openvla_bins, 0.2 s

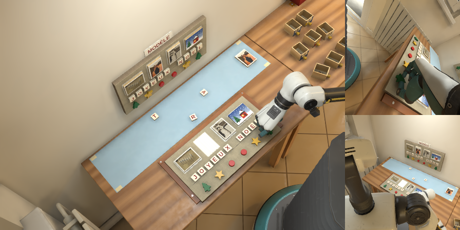R 345 56 1392, 1 40 92, -72 64 -27, 6, tips 18 32 107, 18 60 109, 7 45 63, -10 43 56, -22 41 51. Base. Camera 1298, -8 -47 -88

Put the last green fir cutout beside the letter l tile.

128 129 129 128 128 128 0 128 128 128 128 128 128 128 128 128 128 128 128 128 128 128 128 128 128
